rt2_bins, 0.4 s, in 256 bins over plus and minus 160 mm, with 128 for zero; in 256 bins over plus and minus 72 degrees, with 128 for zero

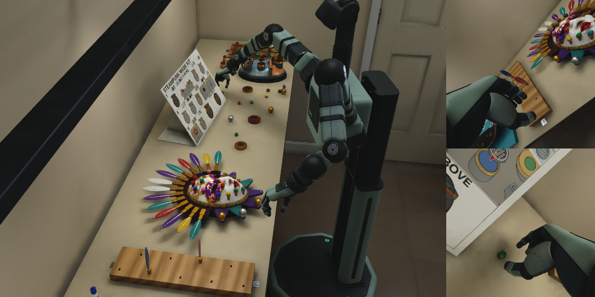R 404 -704 45, 0 0 -100, 86 -51 0, 19, tips 13 17 104, 13 62 105, 5 36 62, -8 34 55. L 353 437 241, 0 1 -100, -98 18 0, 27, tips 13 -20 104, 18 -58 105, 3 -59 105, -10 -59 102. Base. Camera 602 1483 1249, -7 -80 -59, -99 10 -1

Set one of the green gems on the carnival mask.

0 131 130 116 127 127 128 214 128 132 128 129 124 128 128 128 128 128 128 128 128 128 128 128 128 128 172 128 128 128 128 128 128 128 128 128 128 128 128 128 128 128
